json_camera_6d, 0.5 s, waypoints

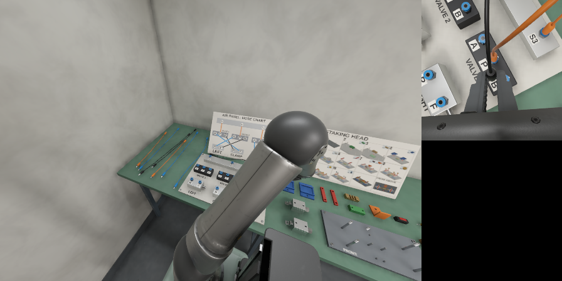R 273 205 722, -36 44 82, 71 -44 55, 11. Base. Head -67 39. Camera 729, 0 -78 -63
{"arm": {"position": [0.273, 0.205, 0.722], "rotation": [-0.606, -0.781, 0.154, 0.709, -0.441, 0.551], "gripper": 0.011}, "base": [0.000, 0.000, 0.000], "head": [-1.161, 0.680]}

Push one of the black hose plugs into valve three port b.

{"arm": {"position": [0.291, 0.217, 0.744], "rotation": [-0.566, -0.825, -0.006, 0.672, -0.465, 0.576], "gripper": 0.000}, "base": [0.000, 0.000, 0.000], "head": [-1.161, 0.680]}
